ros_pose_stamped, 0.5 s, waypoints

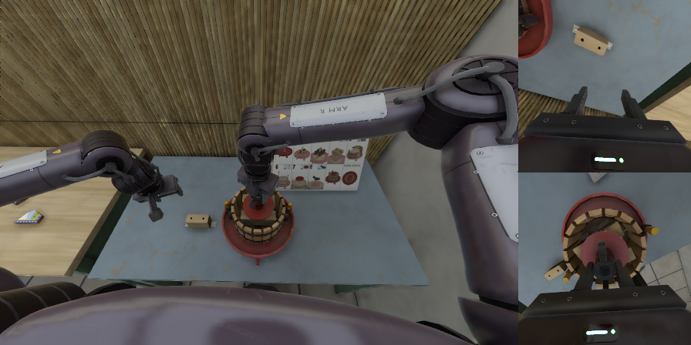R 418 43 241, 0 0 -100, -37 -93 0, 37. L 403 346 222, 31 14 -94, -42 91 0, 62. Base. Camera 131 11 732, 62 6 -78, 10 -99 0
right_pose: {position: {x: 0.4182, y: 0.0434, z: 0.2411}, orientation: {x: 0.982, y: -0.186, z: -0.002, w: 0.000}}
right_gripper: {position: 0.0375}
left_pose: {position: {x: 0.4034, y: 0.3458, z: 0.2224}, orientation: {x: -0.213, y: 0.962, z: 0.036, w: 0.169}}
left_gripper: {position: 0.0618}
base: {forward: 0.0000, left: 0.0000, turn_left: 0.000}

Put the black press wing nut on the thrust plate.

right_pose: {position: {x: 0.4187, y: 0.0428, z: 0.2420}, orientation: {x: 0.884, y: -0.468, z: 0.004, w: 0.002}}
right_gripper: {position: 0.0000}
left_pose: {position: {x: 0.4031, y: 0.3454, z: 0.2225}, orientation: {x: -0.213, y: 0.962, z: 0.037, w: 0.169}}
